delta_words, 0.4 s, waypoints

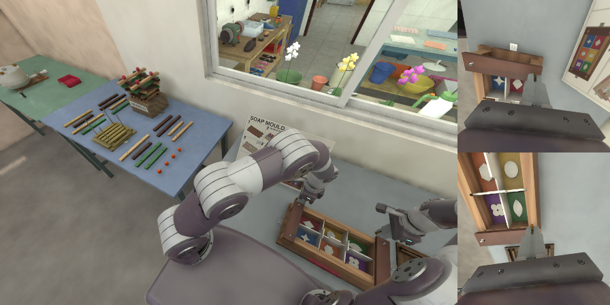R 569 697 168, -1 100 1, 39 0 92, 3. L 307 707 307, -1 100 0, 47 1 88, 3. Base. Camera 839, 0 78 62, 100 0 0

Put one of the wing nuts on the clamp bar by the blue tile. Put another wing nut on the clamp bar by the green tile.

R right 33 down 21 near 21 cw 7 close 3 L right 7 down 9 near 3 cw 2 close 3 B500500500
